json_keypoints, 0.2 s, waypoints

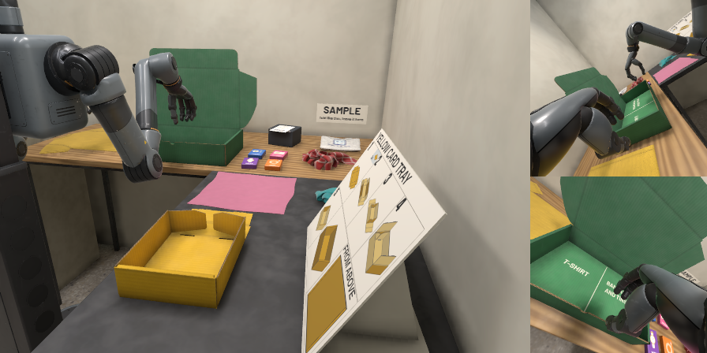R 480 -197 173, -1 0 -100, 100 5 -1, 41, tips 17 18 123, 26 76 125, 6 76 125, -15 76 121. L 469 193 189, 17 -44 -88, -33 82 -47, 33, tips 17 -22 123, 26 -71 125, 6 -72 124, -15 -72 120. Base. Camera -643 -941 444, 88 32 -35, 34 -94 1
{"right": {"points": [481.8, -197.4, 292.7, 449.5, -198.9, 173.2, 510.7, -195.9, 172.3], "thumb": [17.1, 18.0, 123.1], "index": [26.2, 75.8, 124.7], "middle": [5.6, 75.8, 124.6], "ring": [-15.2, 76.4, 120.8]}, "left": {"points": [447.8, 245.7, 295.2, 459.8, 214.9, 176.8, 477.3, 171.6, 201.7], "thumb": [16.7, -22.0, 123.1], "index": [25.7, -71.4, 124.9], "middle": [5.6, -71.5, 124.4], "ring": [-14.8, -71.9, 120.4]}, "base": [0.0, 0.0, 0.000]}

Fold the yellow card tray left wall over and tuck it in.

{"right": {"points": [480.2, -198.7, 293.6, 448.0, -200.2, 174.0, 509.4, -197.1, 173.2], "thumb": [17.2, 17.9, 123.1], "index": [26.1, 76.3, 124.8], "ring": [-15.6, 76.3, 120.8]}, "left": {"points": [446.6, 244.6, 295.6, 458.8, 213.6, 177.4, 476.1, 170.6, 202.1], "thumb": [16.8, -22.0, 123.2], "index": [25.3, -70.8, 124.9], "ring": [-15.2, -71.9, 120.4]}, "base": [0.1, 0.0, -0.068]}
